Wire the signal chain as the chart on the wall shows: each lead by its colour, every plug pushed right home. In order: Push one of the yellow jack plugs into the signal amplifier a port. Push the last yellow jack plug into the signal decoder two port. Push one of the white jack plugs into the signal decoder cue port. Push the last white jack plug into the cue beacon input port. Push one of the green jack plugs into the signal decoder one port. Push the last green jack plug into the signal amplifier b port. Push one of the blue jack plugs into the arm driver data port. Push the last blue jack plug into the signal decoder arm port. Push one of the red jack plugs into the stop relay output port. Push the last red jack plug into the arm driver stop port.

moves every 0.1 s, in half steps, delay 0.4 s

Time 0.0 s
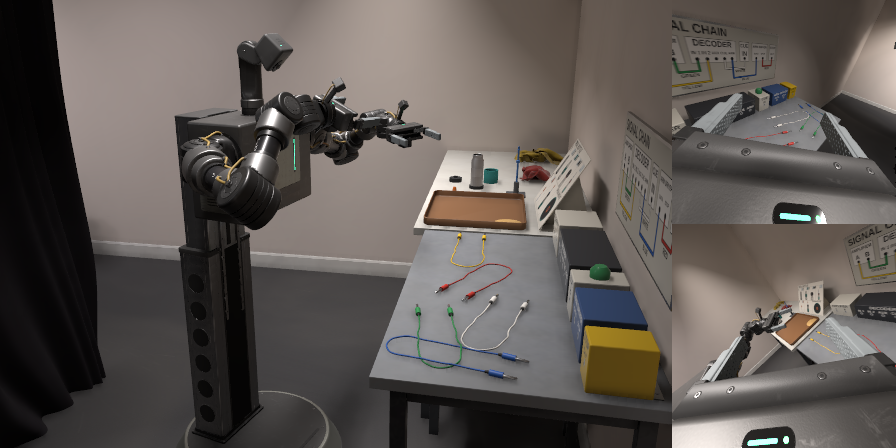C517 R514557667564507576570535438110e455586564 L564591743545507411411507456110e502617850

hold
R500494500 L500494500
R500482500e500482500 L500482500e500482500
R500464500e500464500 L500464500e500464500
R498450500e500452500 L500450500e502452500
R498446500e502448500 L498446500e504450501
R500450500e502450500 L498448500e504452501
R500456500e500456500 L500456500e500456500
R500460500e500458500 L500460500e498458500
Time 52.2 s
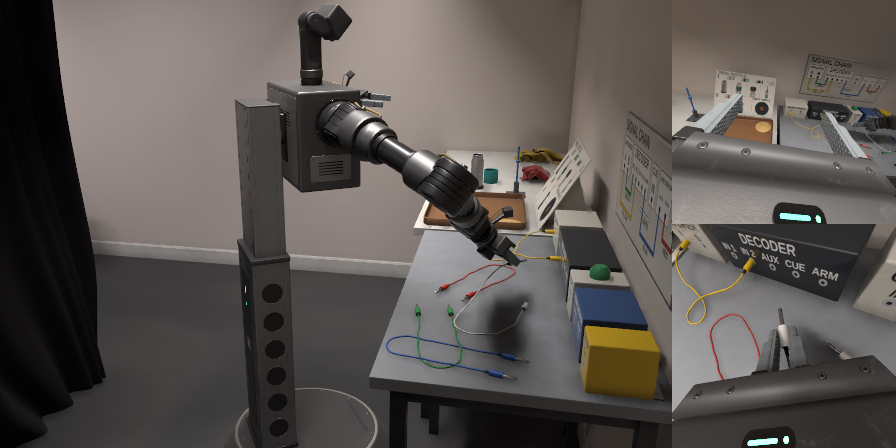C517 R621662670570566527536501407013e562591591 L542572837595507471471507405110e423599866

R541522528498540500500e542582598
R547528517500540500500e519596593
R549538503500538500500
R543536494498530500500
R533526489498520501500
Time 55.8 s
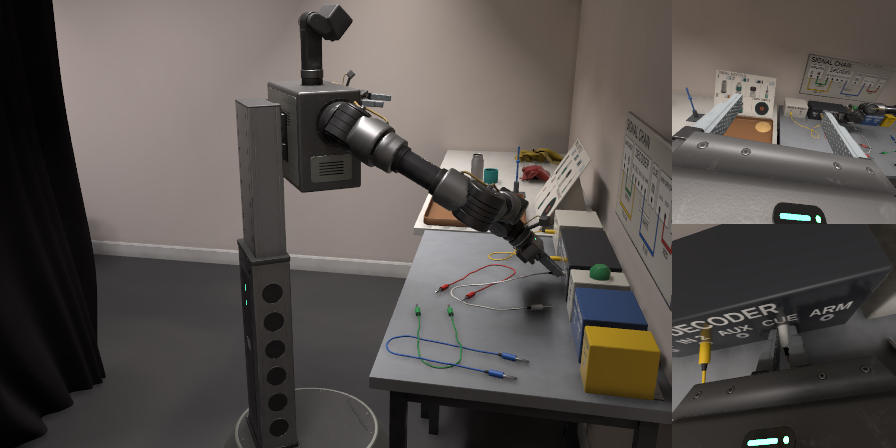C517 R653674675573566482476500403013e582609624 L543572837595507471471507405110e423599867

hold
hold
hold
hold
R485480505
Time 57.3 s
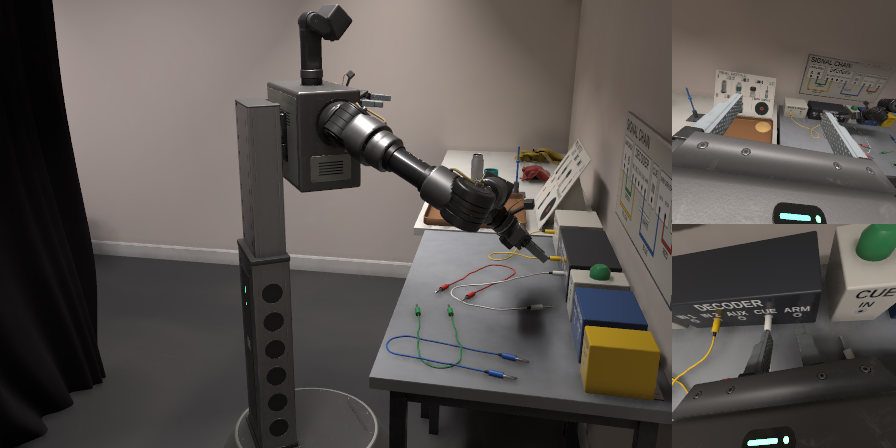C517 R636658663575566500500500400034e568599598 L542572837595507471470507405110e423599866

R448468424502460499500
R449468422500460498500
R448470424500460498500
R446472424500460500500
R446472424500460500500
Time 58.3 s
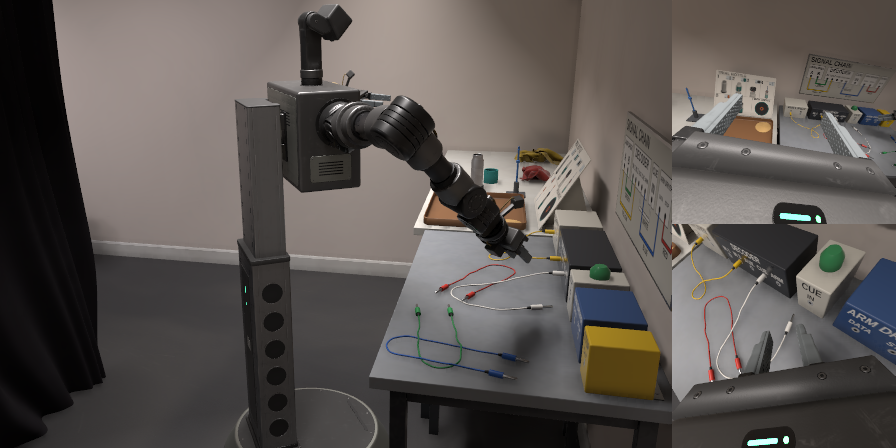C517 R609643625558566548564500423034e530551574 L542572837595507471471507405110e423599867

R499532504502482500500
R503522507500490500500
R501512504
R500502502500498500500
hold
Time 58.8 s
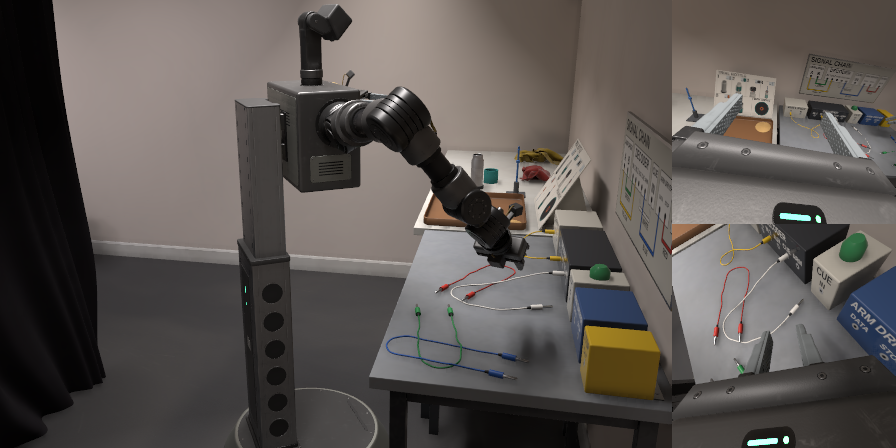C517 R604646618543565563583500444034e531551574 L542572837595507471471507405110e423599867

R500500500
hold
hold
R505508512500512500500
R510518525500524500500
R514526536500534500500
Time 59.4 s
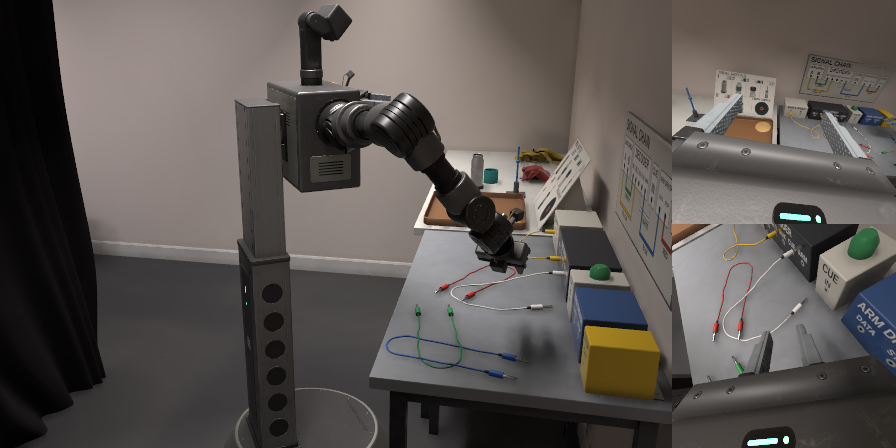C517 R604648619541565564584500446034e532553574 L542572837595507471471507405110e423599867

R517528539500540500500
R517530539500542500500
R517530539498540500500
R515530539498540500500
R515530539500542500500
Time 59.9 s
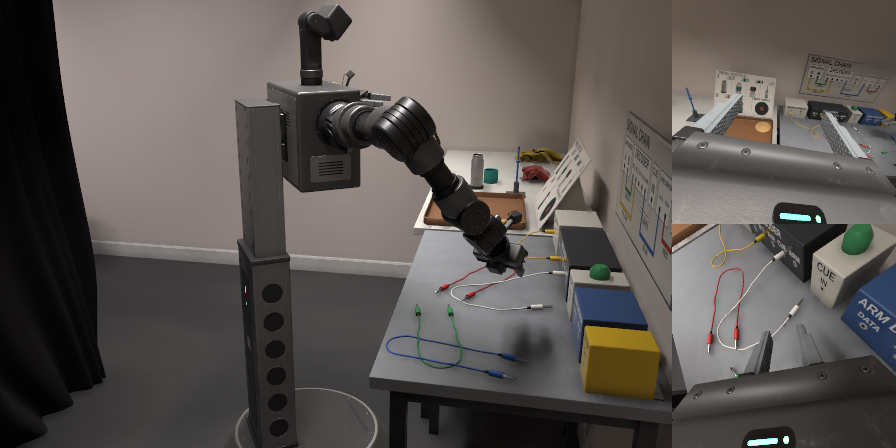C517 R606652624552565556573500432034e533557574 L542572837595507471471507405110e423599867

R518530537500542498500
R518532537500542498500
R519536533500540500500
R522538528500538500500
R523536518498530500500
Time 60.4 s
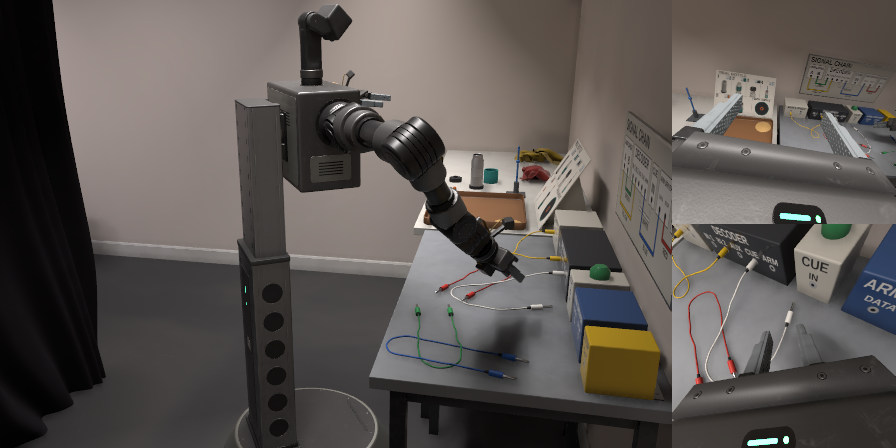C517 R610659634568565534544500410034e540569575 L542572837595507471471507405110e423599867

R520532509498522500500
R514520501500512500500
R506510499500506500500
hold
hold
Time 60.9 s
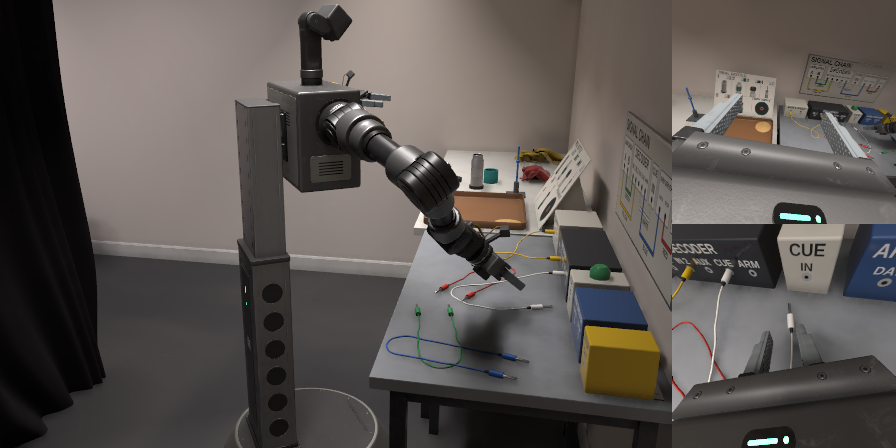C517 R616668641575565511515500401034e548587581 L542572837595507471471507405110e423599867

hold
R521514499500502500500
R540532497500504500500e523522518
R552544498
R551546500500504500500
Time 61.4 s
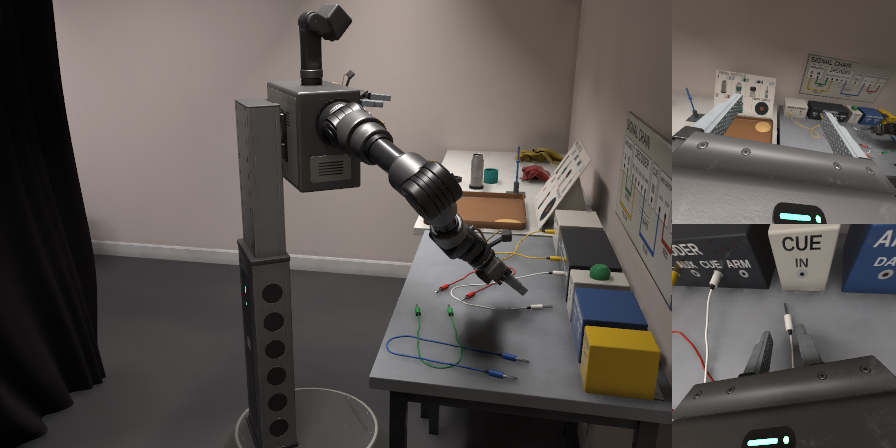C517 R617671641576565508510500401034e548589581 L542572837595507471471507405110e423599867

R539540501
R524532502
R512520501
R504510499
hold
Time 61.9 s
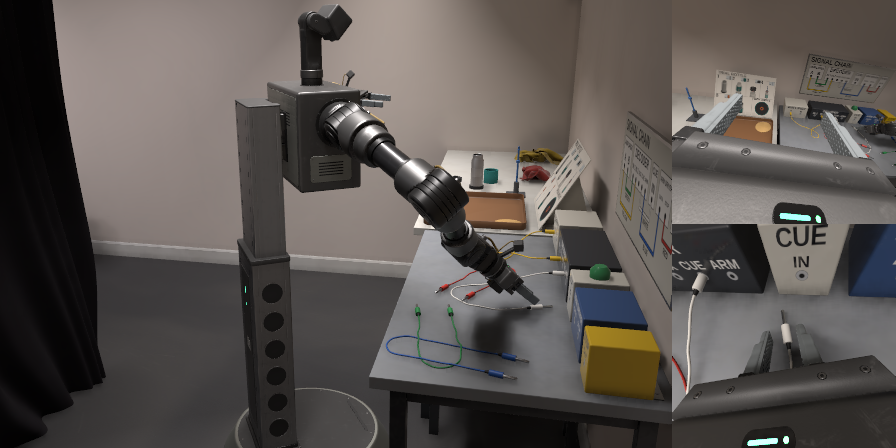C517 R627679641576565506508500400034e554596587 L542572837595507471471507405110e423599867

R500502500
hold
hold
R500500500500500500466
hold
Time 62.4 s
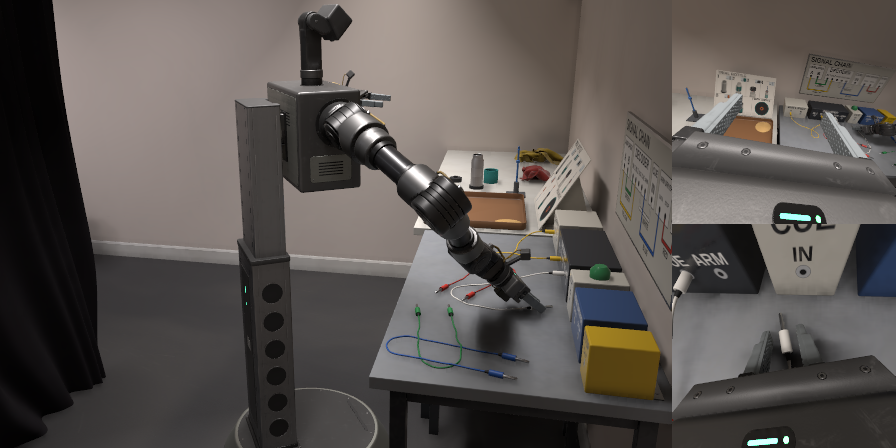C517 R630683641576565505507500400033e555598588 L542572837595507471471507405110e423599867

hold
hold
hold
hold
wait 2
R500474500
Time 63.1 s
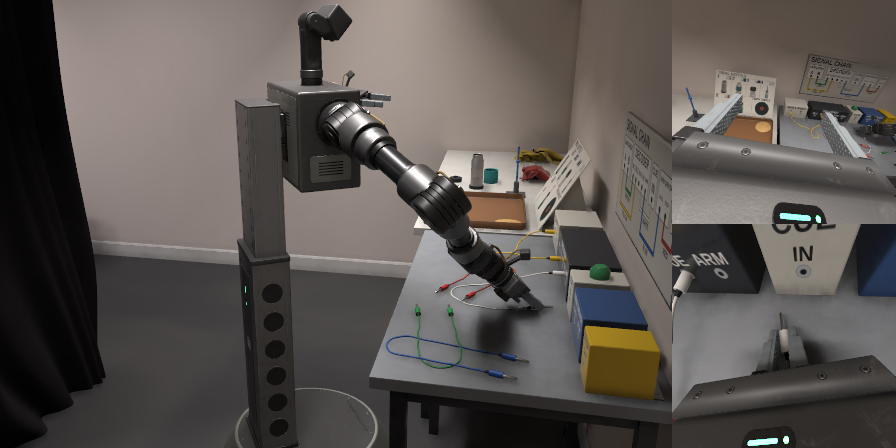C517 R630683641576565505507500400012e555598588 L542572837595507471471507405110e423599867

R500448498500504500500
R499438494500514500500
R499446487500524500500
R498472483500532500500
R500494482500536500500
R506510485500530500500
R513512487500520500500
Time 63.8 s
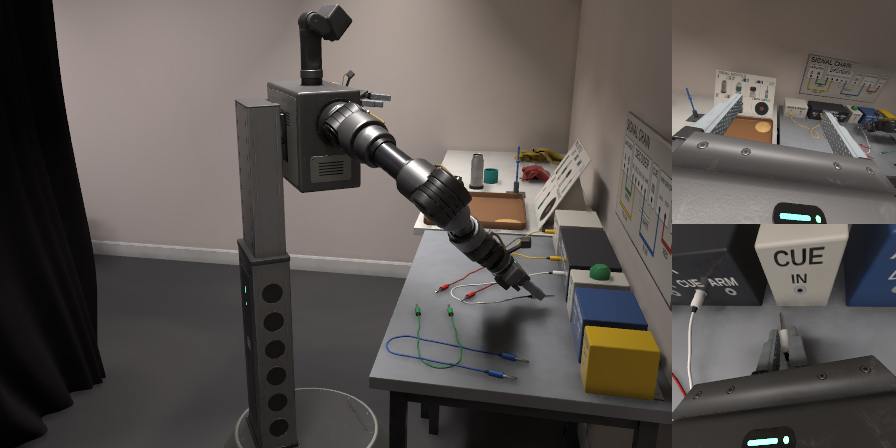C517 R630673639576565499498500400012e554593586 L542572837595507471471507405110e423599867

R510510492500510500500
R505504497500506500500
hold
hold
hold
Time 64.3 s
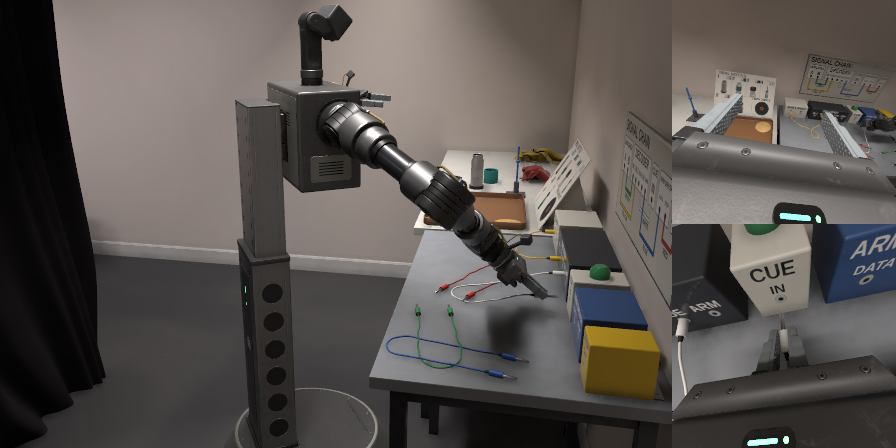C517 R631673636574565483477500403012e557596589 L542572837595507471471507405110e423599867

R518500494
R534500487
R542500487
R540500489
R535498492
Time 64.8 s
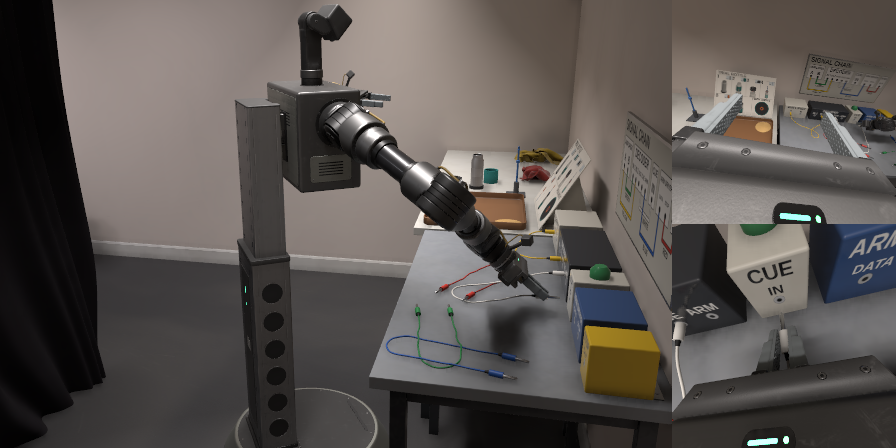C517 R632674635574565482476500403012e557597589 L542572837595507471471507405110e423599867

R530498493
R522498495
hold
hold
hold
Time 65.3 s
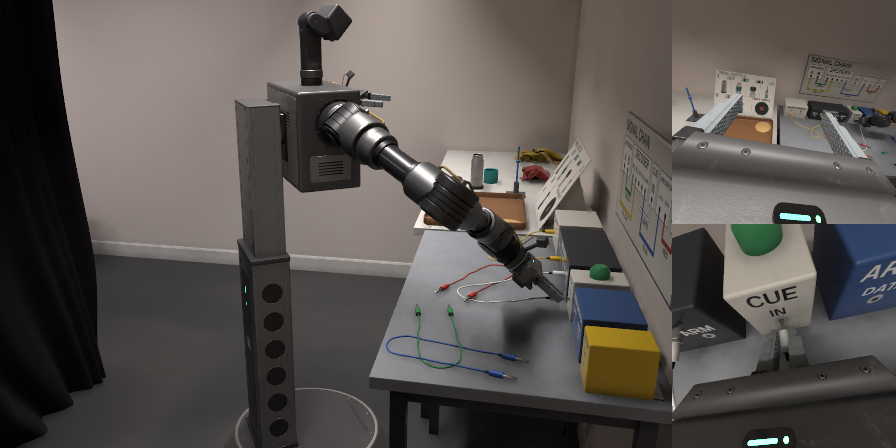C517 R641674633573565482476500403013e560597591 L542572837595507471471507405110e423599867

R505498497
R500500498
hold
R500500500
hold
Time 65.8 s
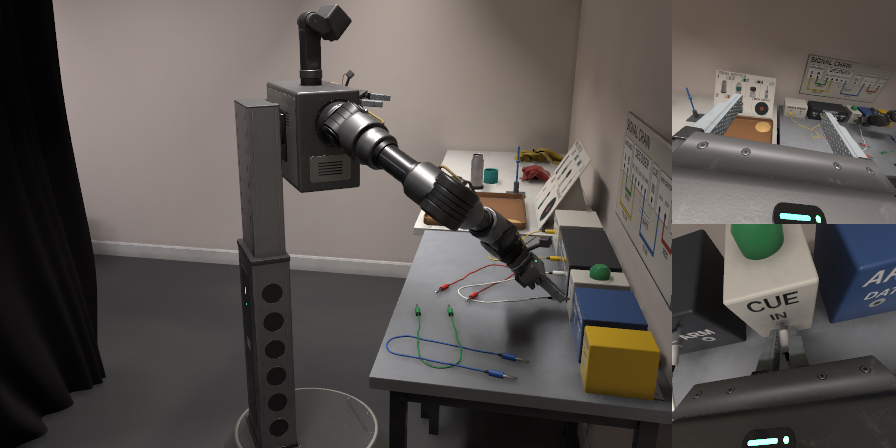C517 R641674633573566482476500403013e560597591 L542572837595507471471507405110e423599867

hold
R500500500498500500515
hold
hold
hold
hold
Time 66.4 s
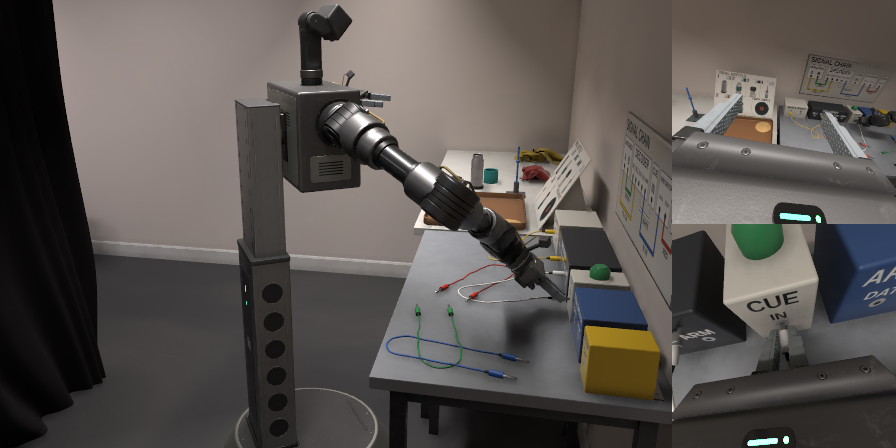C517 R641674633574565482476500403013e560597591 L542572837595507471471507405110e423599867

hold
R491500502
R485500505
R486500505
hold
R498500501502502499500
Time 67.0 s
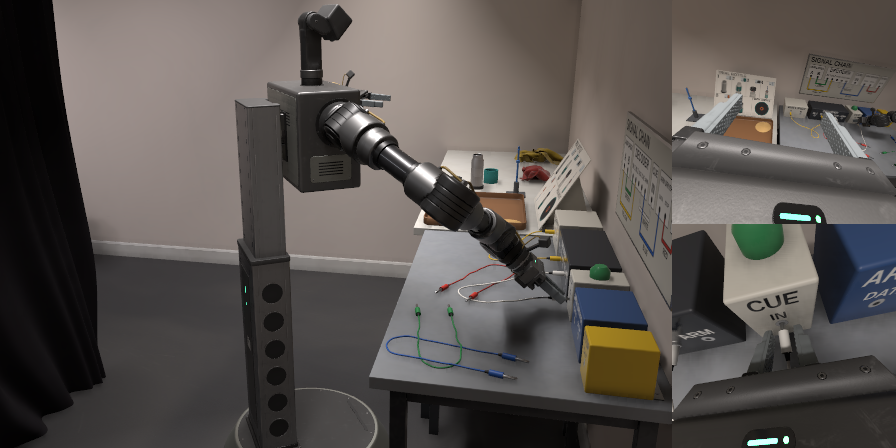C517 R641674633574565481476499403028e560598591 L542572837595507471471507405110e423599867

hold
R500500500500500500500
hold
hold
R500500500500500500472
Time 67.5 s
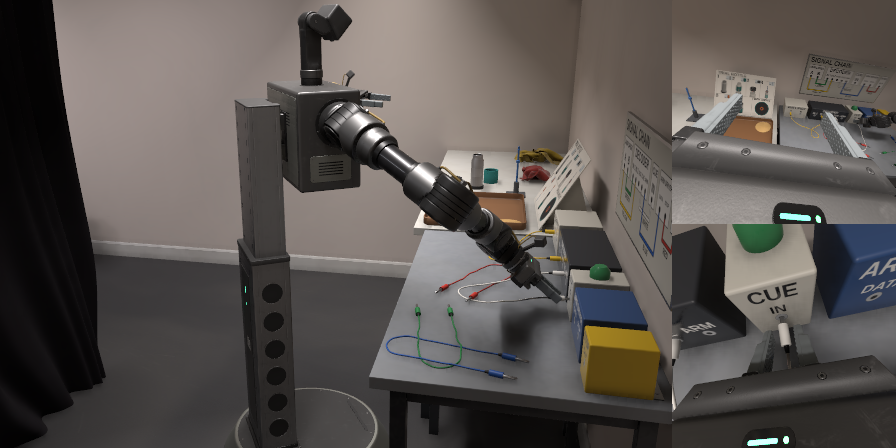C517 R639674634574565481475500403028e559598591 L542572837595507471471507405110e423599867

hold
hold
hold
hold
hold
hold
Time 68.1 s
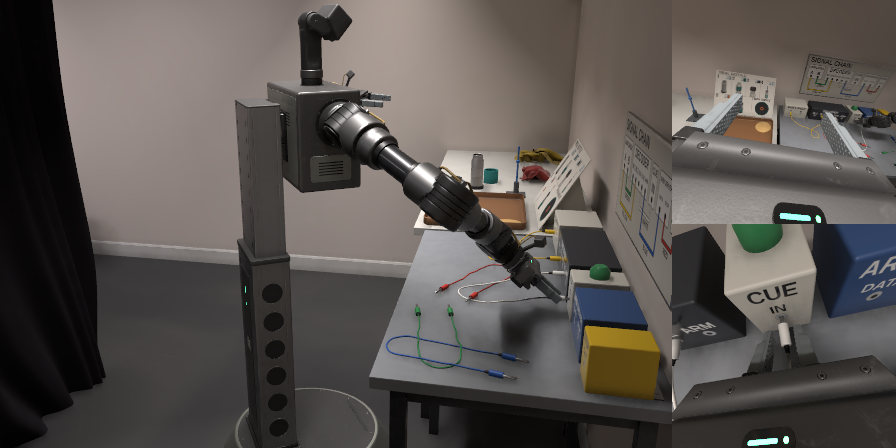C517 R639674634574565481476500403014e559598591 L542572837595507471471507405110e423599867

hold
R511498498
R522498495
R530498493
R537498490
R533498491
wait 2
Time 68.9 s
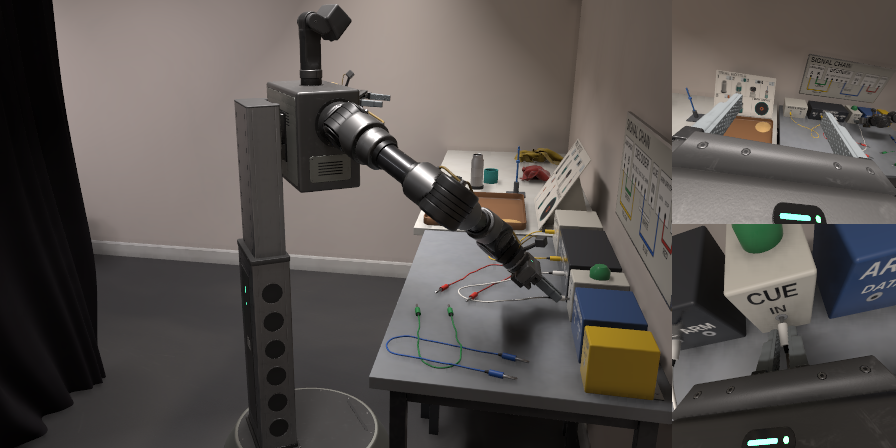C517 R640674633573566482476500403012e560598591 L542572837595507471471507405110e423599867

hold
hold
R507498497
R496498501
R494498501
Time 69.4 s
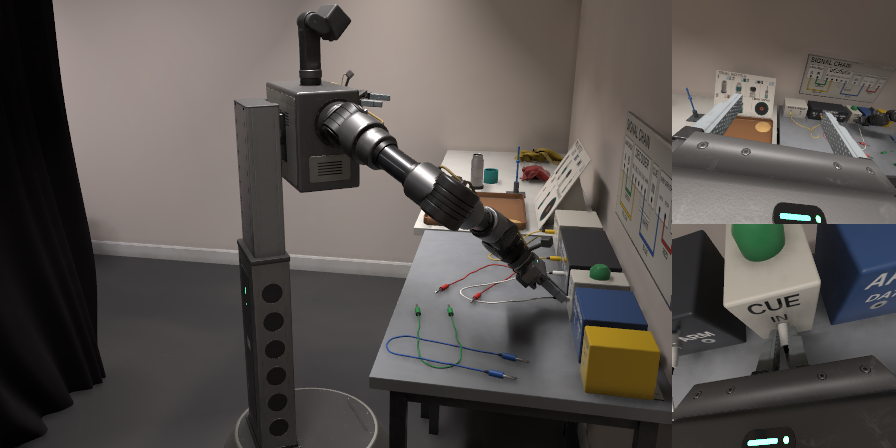C517 R642674633573566482476499403012e560598592 L542572837595507471471507405110e423599867

hold
Le481468502
L498500500
hold
R494498501
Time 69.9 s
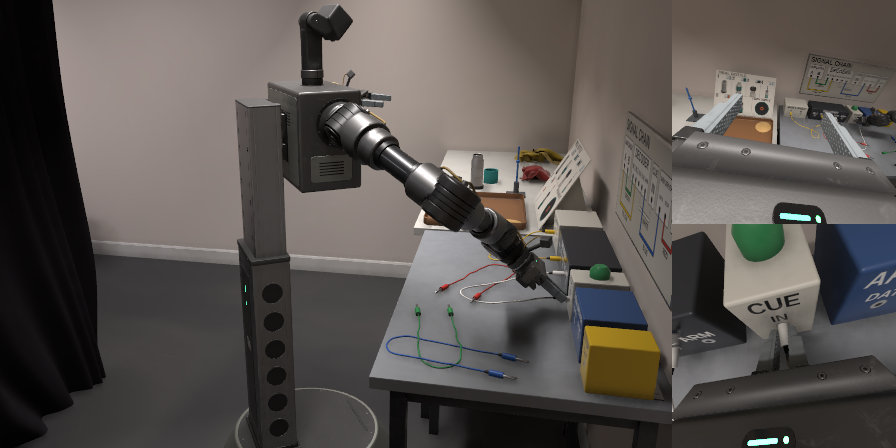C517 R642674633574565481476500403012e560598591 L543572837595507471471507405110e423599867

R494498501500500500521
hold
hold
hold
R502500500 L500500500e519534496
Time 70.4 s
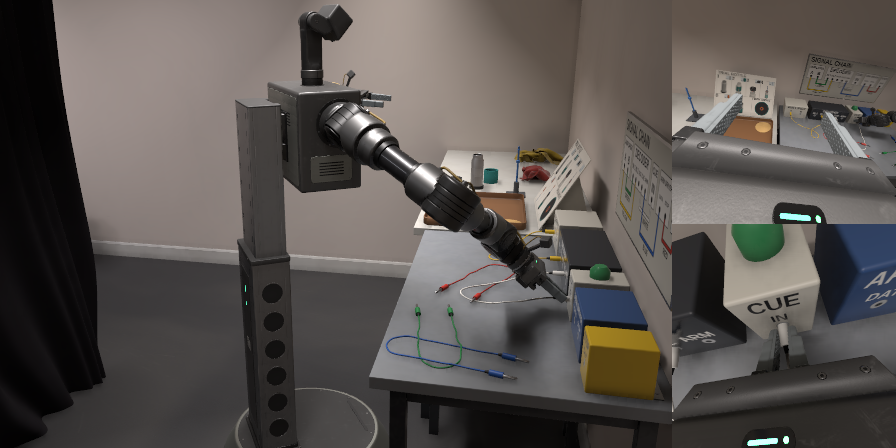C517 R642674633574565482476500403012e560598591 L543572837595507471471507405110e421595867

Le519534496
R501500502
hold
hold
hold
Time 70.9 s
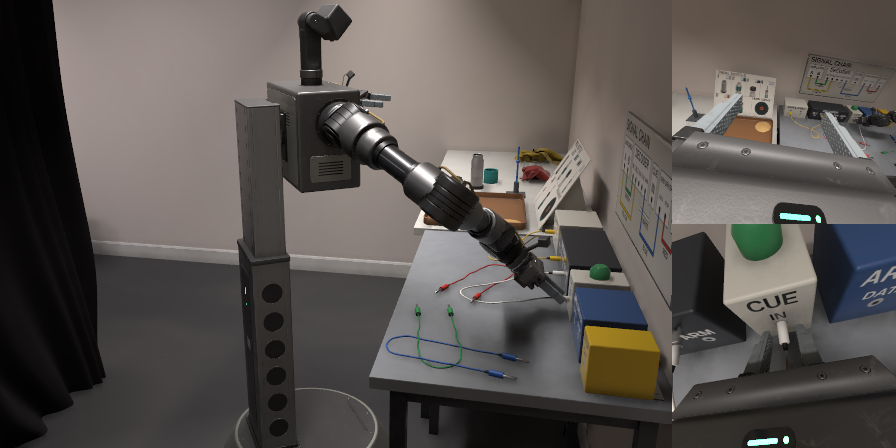C517 R641674633574565481476500403033e560597591 L542572837595507471471507405110e423599866

hold
R485478503500500500503
R466456506500498500500
R441442505500488500500
R426446501500478500500
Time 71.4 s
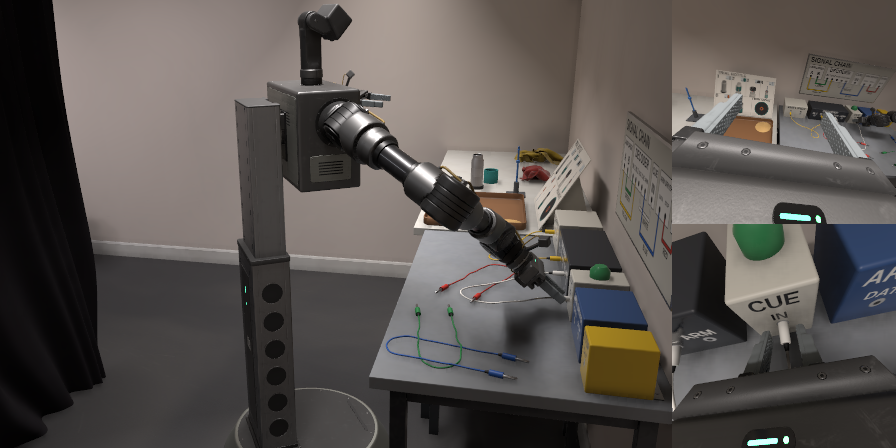C517 R641674633574565481476500403033e560598591 L542572837595507471471507405110e423599866

R421464494500468500500
R426484491501462502500
R431494488501460502500
R433494488500460500500
R429496485500458500500
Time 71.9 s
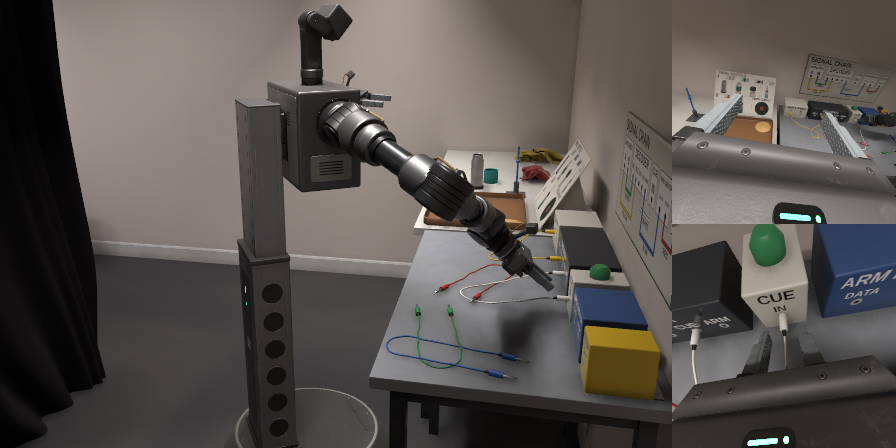C517 R629663634575565489486500401036e551585582 L542572837595507471471507405110e423599866

R429496485500458500500
R428496485500460500500
R427498487500460500500
R427500487500460500500
R428500485500460502500e475456494
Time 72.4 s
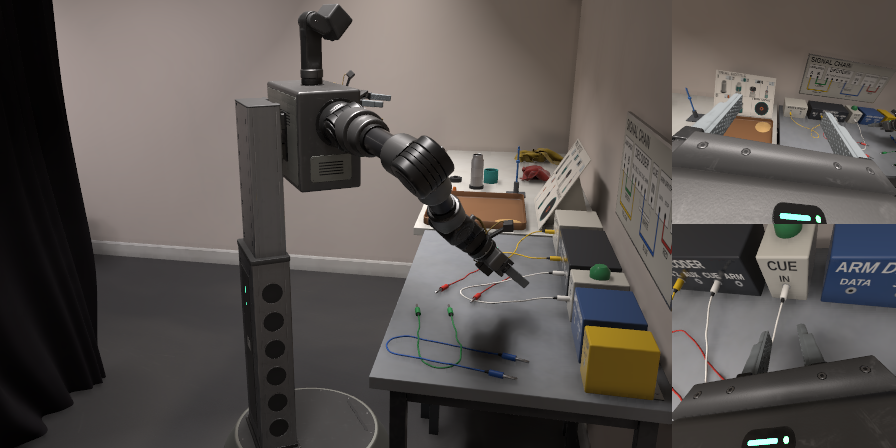C517 R611661631574566516521500402036e540570575 L542572837595507471471507405110e423599866

R428500485500460502500
R427500487502460500500
R425504486502458500500
R426506484500458502500
R429508485500460502500
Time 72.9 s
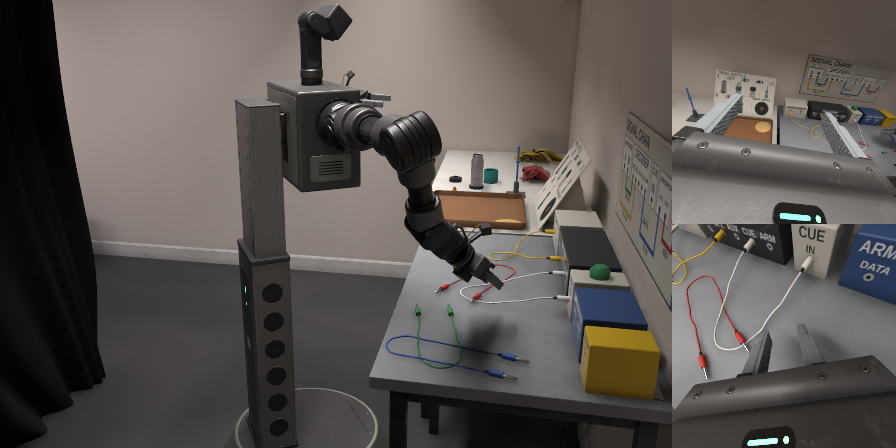C517 R592661627563567539553499415036e534558574 L542572837595507471471507405110e423599866

R434512491500460502500
R445524497500460500500
R462534505500464500500
R479538511500470502500
R493534513500480502500
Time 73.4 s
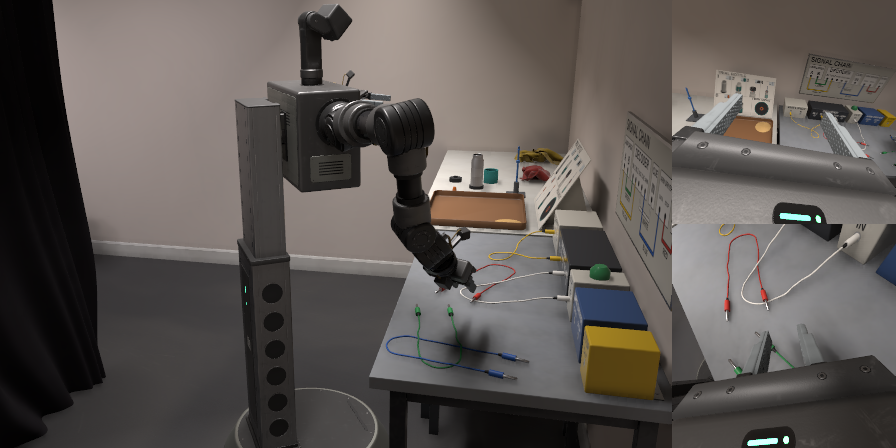C517 R574662624545567559580500440036e532553574 L542572837595507471471507405110e423599866

R500522508500488500500
hold
hold
R500500500
hold
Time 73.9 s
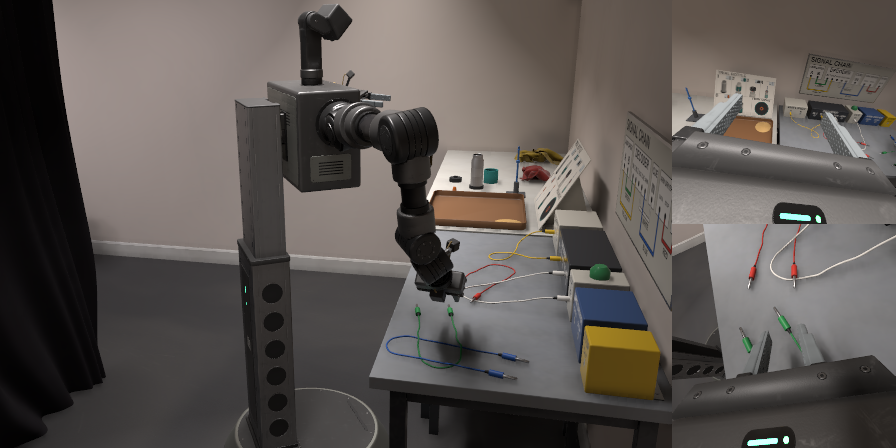C517 R567670625528567569592500462036e535560574 L542572837595507471471507405110e423599866

hold
R506516516
R513534532
R517548543
R517548539
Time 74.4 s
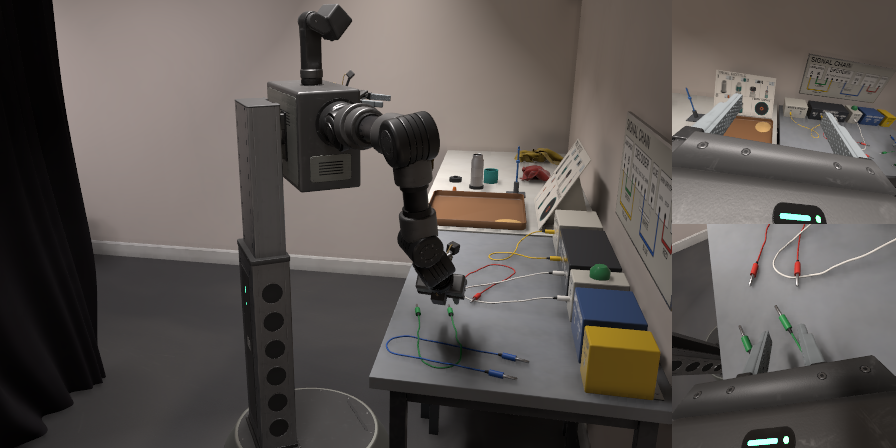C517 R567670626527567569593500463036e535560574 L542572837595507471471507405110e423599866

R513542532
R507532522
R504520511
R503510507
hold
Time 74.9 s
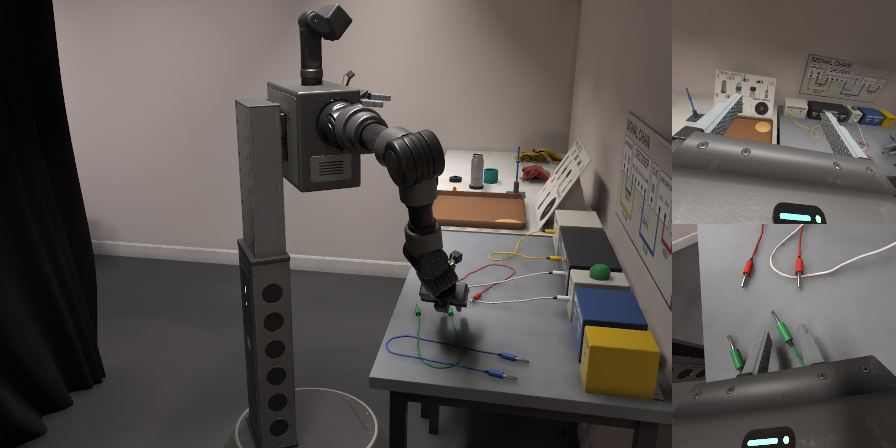C517 R570681634527567569593500463036e538572575 L542572837595507471471507405110e423599866

hold
hold
R500502502500500500464
hold
hold
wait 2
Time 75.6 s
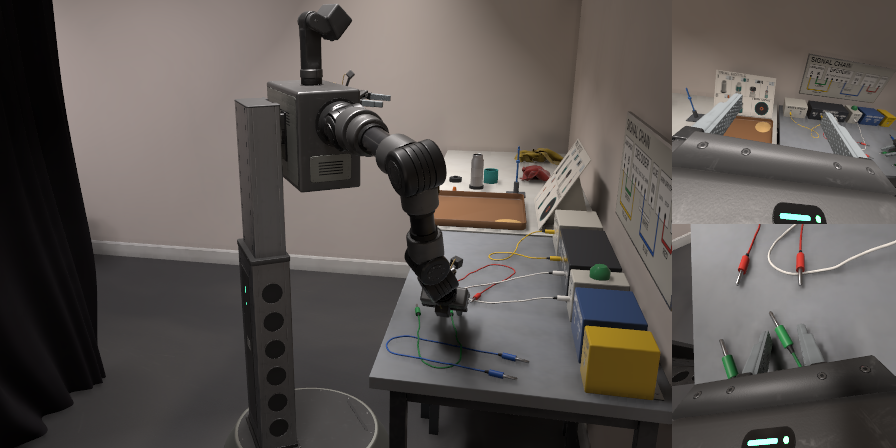C517 R571683636527567569593500463036e539575575 L542572837595507471471507405110e423599866

hold
hold
hold
R503474503
R508446508500502500500
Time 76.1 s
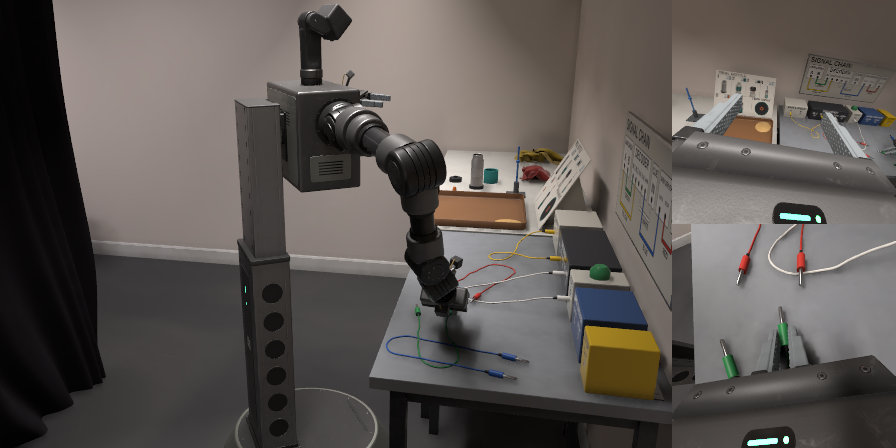C517 R571683636527567569593500463013e539575575 L542572837595507471471507405110e423599866

R523428526500510500500
R538430548500520500500
R556438569500528500500
R565452579500532500500
R571460583500534500500
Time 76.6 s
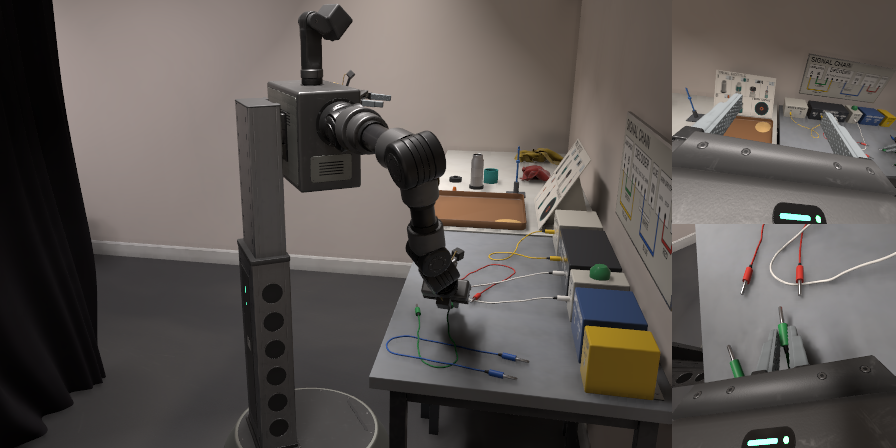C517 R573675638529567568592500461013e538568574 L542572837595507471471507405110e423599866

R572462585500536500500
R570466585500536500500
R572470587500536500500
R574474587500536500500 L500500502
R574478587500536500500
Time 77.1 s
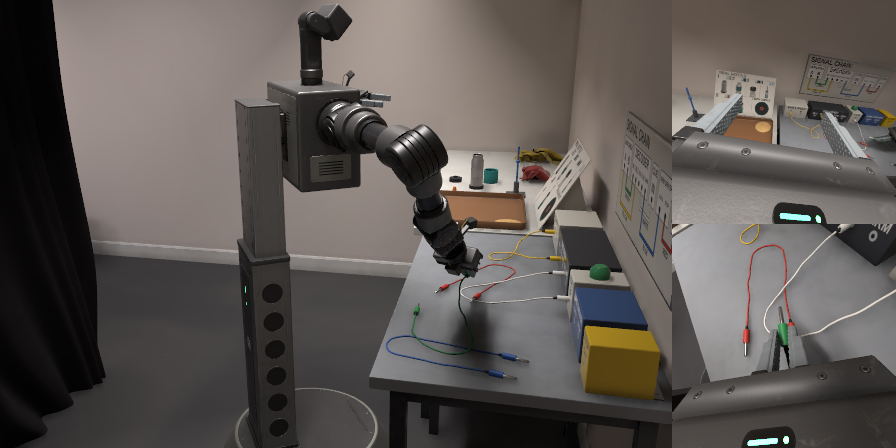C517 R589662658547567557577500437013e540571575 L542572837595507471471507405110e423599866

R574486587500536500500e591586577
R573492589500538500500
R574498587498538500500
R572506587498538500500
R572516585498538500500
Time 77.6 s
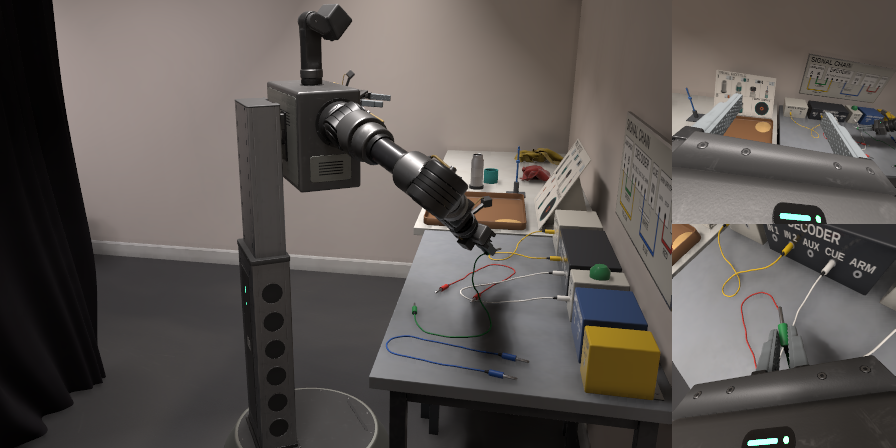C517 R607656680562567540554501416013e556592587 L542572837595507471471507405110e423599867

R570526585498538500500
R571534583498538500500
R569538582498538501500
R565542579500538502500
R562544574500536502500
